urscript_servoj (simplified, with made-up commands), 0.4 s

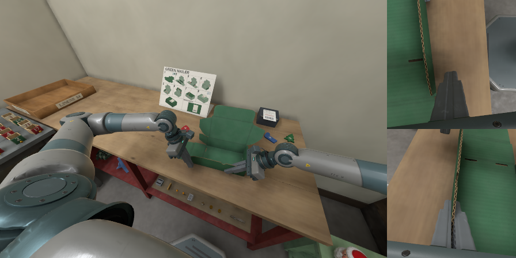R joints 81 34 -105 113 -86 37 -29, 488 31 20, -11 64 -76, 99 17 0, 3. L joints 55 61 -66 134 -100 75 -11, 424 202 39, 2 -38 -93, -98 -17 5, 0. Torso joints 664. Base. Head 26 43. Camera 127 38 594, 65 32 -68, 44 -90 0
right: servoj([1.4117, 0.5885, -1.8266, 1.9684, -1.5064, 0.6470, -0.5029])
right: rq_move(250)
left: servoj([0.9559, 1.0686, -1.1550, 2.3455, -1.7441, 1.3042, -0.1998])
left: rq_move(255)
set_torso([0.664])
set_base([0.000, 0.000, 0.0000])
set_head([0.4605, 0.7507])

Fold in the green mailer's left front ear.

right: servoj([1.3941, 0.5853, -1.8333, 1.9553, -1.5114, 0.6388, -0.5132])
right: rq_move(255)
left: servoj([0.9832, 1.0249, -1.1399, 2.2000, -1.7310, 1.3089, -0.3145])
set_torso([0.663])
set_base([0.000, 0.000, 0.0006])
